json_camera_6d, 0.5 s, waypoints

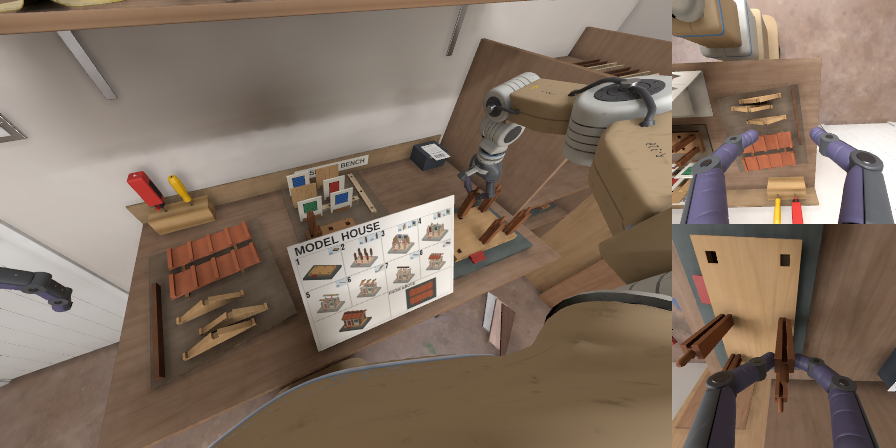R 437 -96 708, 23 54 81, -36 -72 59, 15, tips 0 -16 145, 0 16 146. L -381 109 268, 0 64 77, -93 28 -23, 60, tips 0 38 146, 0 -38 147. Base. Head -21 50. Camera 643, 0 -64 -77
{"right": {"position": [0.437, -0.096, 0.708], "rotation": [-0.902, 0.431, -0.026, -0.362, -0.722, 0.589], "gripper": 0.015, "thumb": [0.000, -0.016, 0.145], "index": [0.000, 0.016, 0.146]}, "left": {"position": [-0.381, 0.109, 0.268], "rotation": [0.368, 0.716, -0.593, -0.930, 0.284, -0.234], "gripper": 0.060, "thumb": [0.000, 0.038, 0.146], "index": [0.000, -0.038, 0.147]}, "base": [0.000, 0.000, 0.000], "head": [-0.370, 0.873]}

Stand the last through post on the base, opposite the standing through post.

{"right": {"position": [0.438, -0.082, 0.721], "rotation": [-0.903, 0.429, -0.014, -0.355, -0.728, 0.587], "gripper": 0.001, "thumb": [0.000, 0.010, 0.131], "index": [0.000, -0.022, 0.123]}, "left": {"position": [-0.381, 0.110, 0.268], "rotation": [0.368, 0.717, -0.593, -0.930, 0.284, -0.234], "gripper": 0.060, "thumb": [0.000, 0.038, 0.147], "index": [0.000, -0.038, 0.147]}, "base": [0.000, 0.000, 0.000], "head": [-0.370, 0.873]}
